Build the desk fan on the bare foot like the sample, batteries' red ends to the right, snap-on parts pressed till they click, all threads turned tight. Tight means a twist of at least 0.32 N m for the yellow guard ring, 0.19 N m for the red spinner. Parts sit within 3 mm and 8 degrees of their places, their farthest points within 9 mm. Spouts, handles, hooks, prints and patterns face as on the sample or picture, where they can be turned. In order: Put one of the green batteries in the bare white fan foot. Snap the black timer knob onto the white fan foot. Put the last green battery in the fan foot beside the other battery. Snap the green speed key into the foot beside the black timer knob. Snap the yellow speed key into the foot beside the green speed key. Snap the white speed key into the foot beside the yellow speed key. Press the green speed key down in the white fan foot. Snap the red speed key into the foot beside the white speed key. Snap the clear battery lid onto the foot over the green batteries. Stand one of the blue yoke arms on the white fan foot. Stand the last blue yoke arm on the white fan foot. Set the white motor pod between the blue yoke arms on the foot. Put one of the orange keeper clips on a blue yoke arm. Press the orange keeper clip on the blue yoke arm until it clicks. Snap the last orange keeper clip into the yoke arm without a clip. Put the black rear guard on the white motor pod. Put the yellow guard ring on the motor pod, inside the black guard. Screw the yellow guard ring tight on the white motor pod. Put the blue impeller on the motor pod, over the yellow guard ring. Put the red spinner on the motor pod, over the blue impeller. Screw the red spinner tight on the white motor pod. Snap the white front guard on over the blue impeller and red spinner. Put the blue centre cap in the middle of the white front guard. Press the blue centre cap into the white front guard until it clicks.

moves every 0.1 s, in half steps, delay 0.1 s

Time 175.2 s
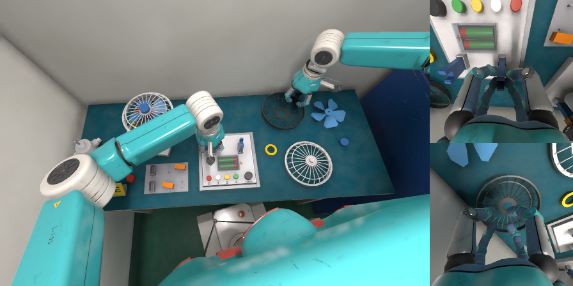C567 R570648356499600500404499470030t500478623i521500623m500521623r479500623e627569320 L496650311506600502433505426012t500512621i513500622m500486622r486500622e434593267

L496516498e500502500
L496518498
L497520496
L496520495
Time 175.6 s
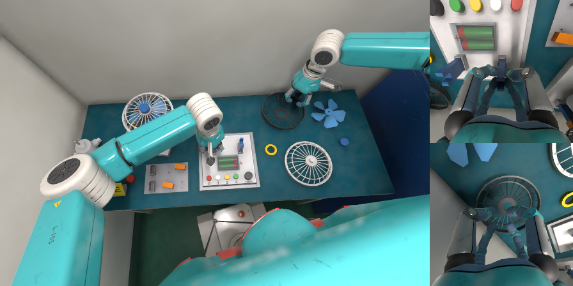C567 R570648356499600500404499470030t500478623i521500623m500521623r479500623e627570320 L496652311506600502433505426012t500512621i513500622m500486622r486500622e434593268

L496520495
L495520497
L495522497
L493526496
